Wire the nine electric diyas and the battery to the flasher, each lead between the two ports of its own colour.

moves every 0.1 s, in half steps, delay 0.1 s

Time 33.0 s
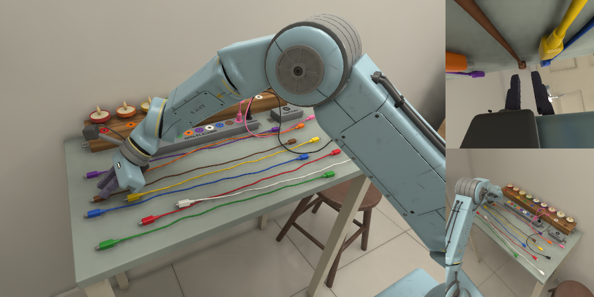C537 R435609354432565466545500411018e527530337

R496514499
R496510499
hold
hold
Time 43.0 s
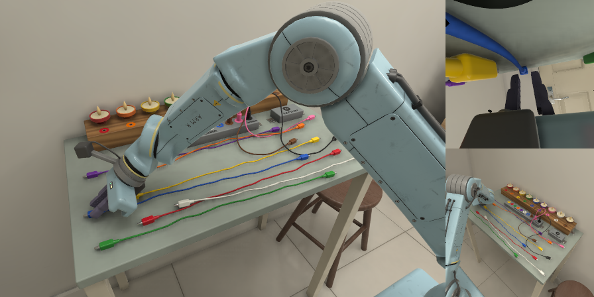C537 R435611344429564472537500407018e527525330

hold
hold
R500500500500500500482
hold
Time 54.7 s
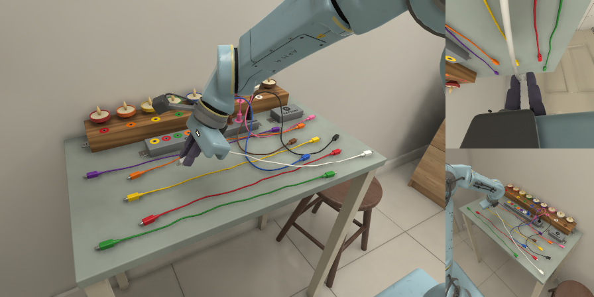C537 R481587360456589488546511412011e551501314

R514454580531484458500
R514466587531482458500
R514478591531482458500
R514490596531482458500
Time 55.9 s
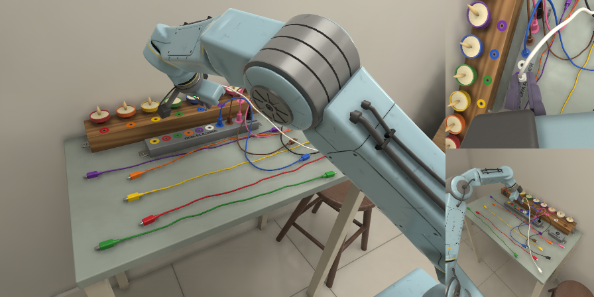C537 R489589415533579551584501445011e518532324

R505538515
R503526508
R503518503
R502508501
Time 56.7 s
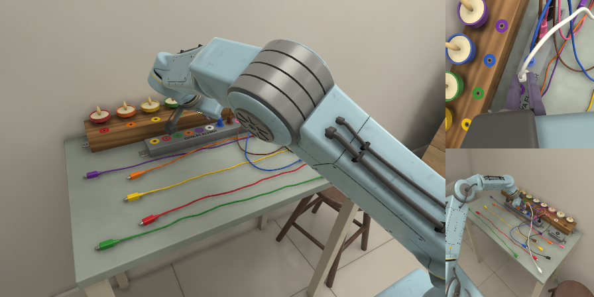C537 R490597418535577554585499447011e516536325

R498524499
R500518500
R500518500
R500518500
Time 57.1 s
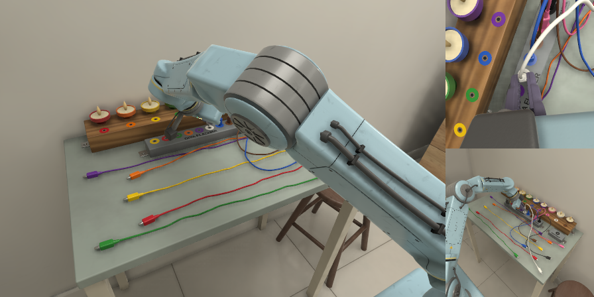C537 R490602418535577554585499447011e515537325

R500518500
R500526500
R500536500498502499500
R500542500
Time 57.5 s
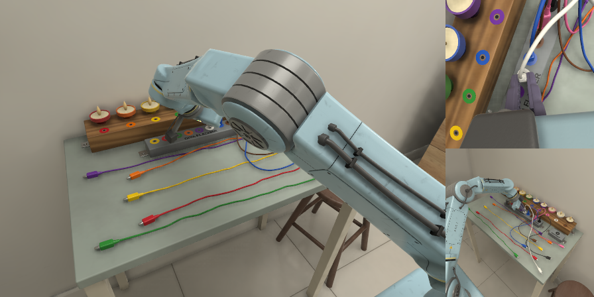C537 R490602418535576555585500447011e514538325

R500544500
R502540501493500502500
R504512501
R504500501
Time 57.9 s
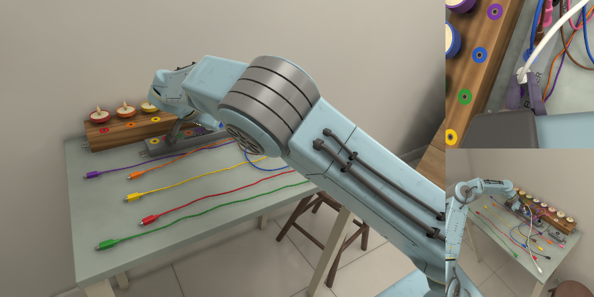C537 R490605417535576555585499447011e514539325

R504496501
hold
hold
hold
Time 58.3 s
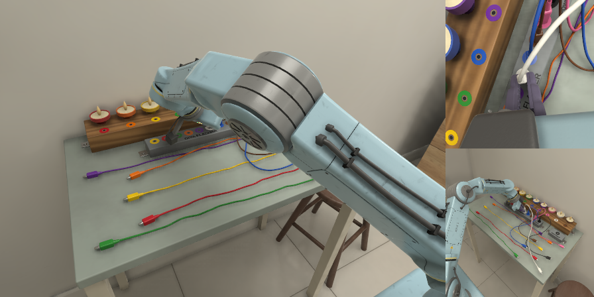C537 R490604418535577553584499446011e515539326

R498500499500500500510
R498500499500500500504
hold
hold
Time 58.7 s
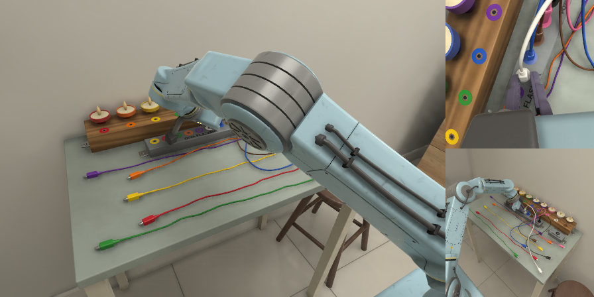C537 R490604418535577553584499446015e515539326

R497494497
R490484487
R483466476500500500503
R477448470
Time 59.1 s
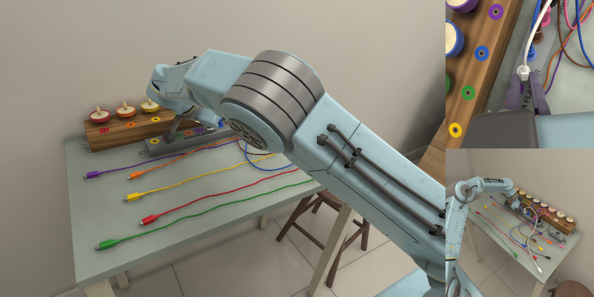C537 R489602416535577553584499446015e515538325

R476428467495504507500
R475414471482508519500
R468408472472512532500
R455414467466514538500
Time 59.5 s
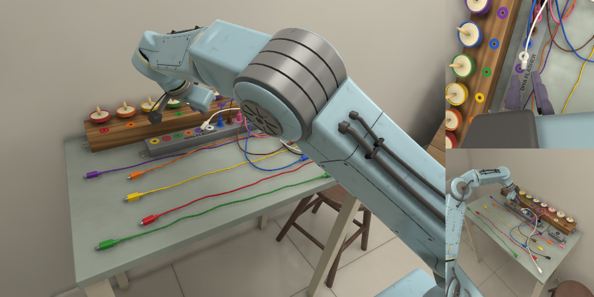C537 R482583408527586543581503442018e520530324

R437436458463514539500
R424460453463514541500
R414480450465514540500
R411494446464516542500
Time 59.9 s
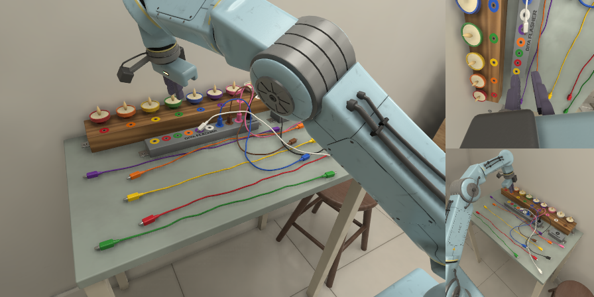C537 R466572398503599516572509432018e523532333

R413510447463516541500
R414518450463514541500
R414530450464514542500
R420542452464516542500
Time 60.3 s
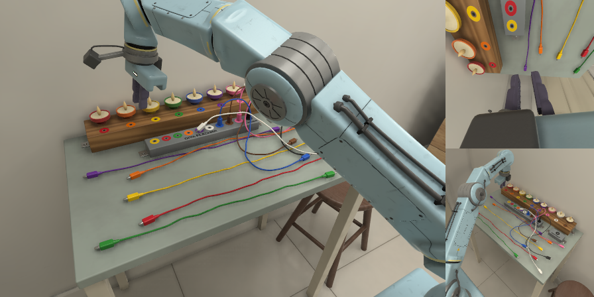C537 R450575388477597494562510423018e523536337

R426554454463516541500
R433566461463516541500
R444576468465514540500
R459580478468514539500
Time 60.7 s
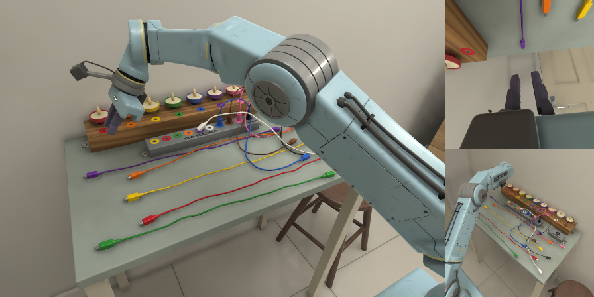C537 R434589378445579472550504413018e523537339

R473574485473512530500
R484560492485508518500
R491546495492504510500
R496532499
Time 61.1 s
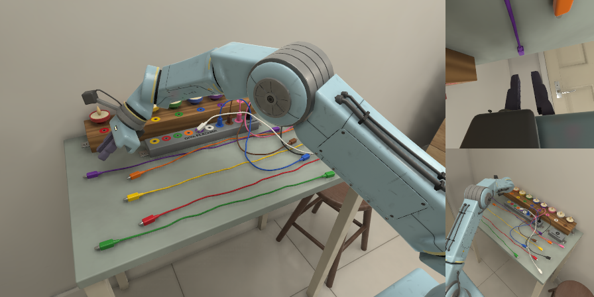C537 R430602376432565467544499410018e524540344

R498520499
hold
hold
hold
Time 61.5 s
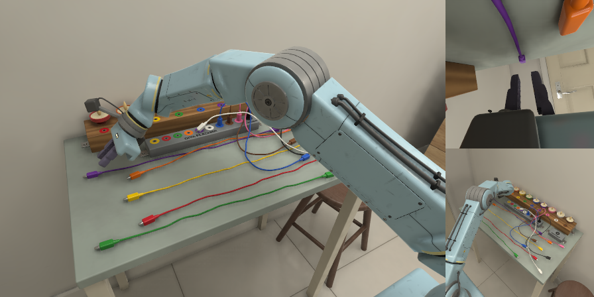C537 R429604375432565466544499410018e524542344

R487510495500502500500
R476518489
R473524487500504500500
R479522492
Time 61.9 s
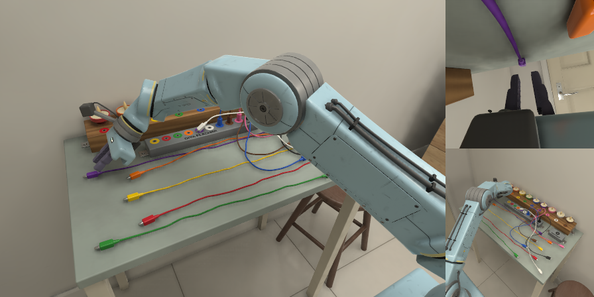C537 R426607374431565467543499410018e522544344

R485520494
R491518496
R494512498
R496510499
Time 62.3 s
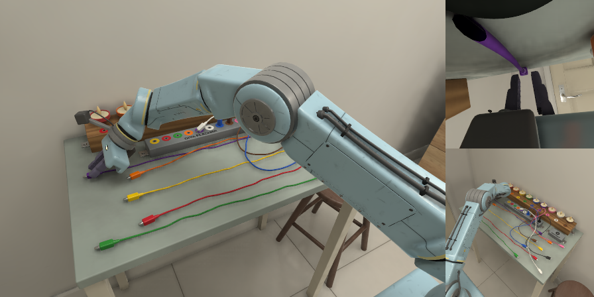C537 R423611373431565468541499409018e519547343

hold
hold
R500500500502500501482
hold
hold
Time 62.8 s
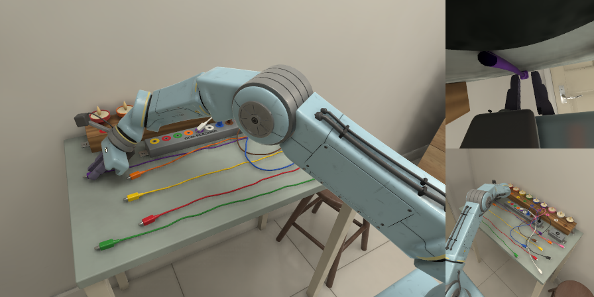C537 R423612373431565468541500409018e519548343

hold
hold
hold
hold
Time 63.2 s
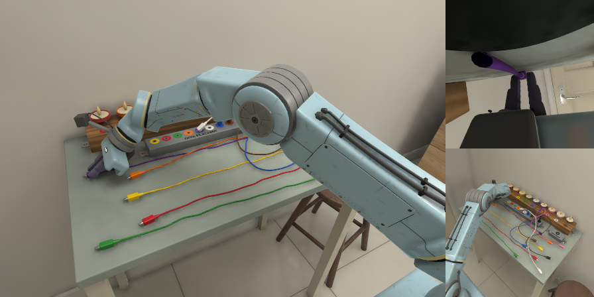C537 R423612373431565468541500409011e519548343

hold
R503486499
R506468500501500496500
R512450502511496487500
R517440507519492478500
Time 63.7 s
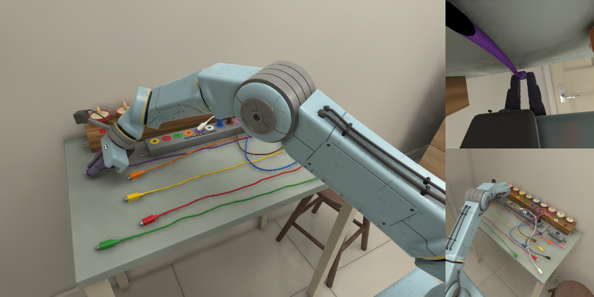C537 R424607373432567469542500409011e519544341

R529424513528488468500
R542420525532486463500
R552422533532486461500
R561432541533486459500
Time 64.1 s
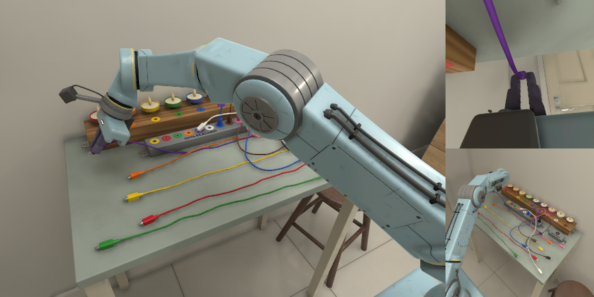C537 R431591377453586480551508414011e519541336

R568442546535486460500
R573454550535486460500
R578462554533484459500
R580474555533484459500
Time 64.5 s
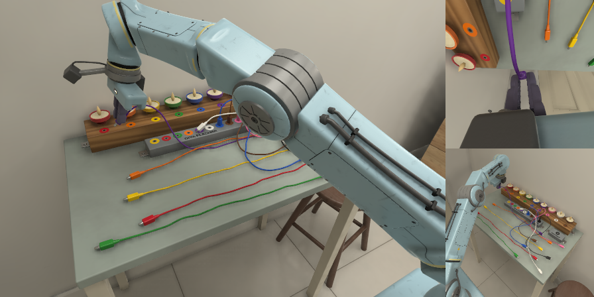C537 R446579387481598500563512423011e519541337

R585484557535486460500
R587494553533486459500
R588510556533484459500
R586526555533484459500e494474450
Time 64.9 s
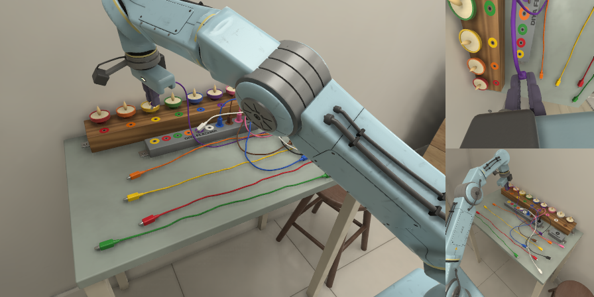C537 R464576399509597524575510434011e520535331

R579542550535486460500
R569556548534486462500
R549562540528488468500
R533560530520492476500
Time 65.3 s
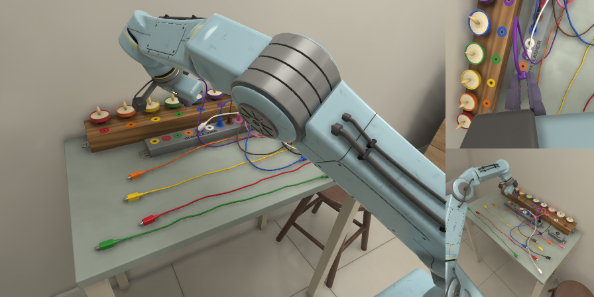C537 R480585410530582548583503444011e516535322

R518552520510496487500
R510540513
R505528508
R502520505
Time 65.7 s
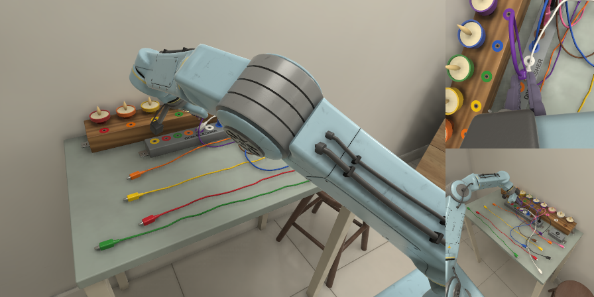C537 R483595414535576554584499447011e513539322

hold
R499504502
hold
hold
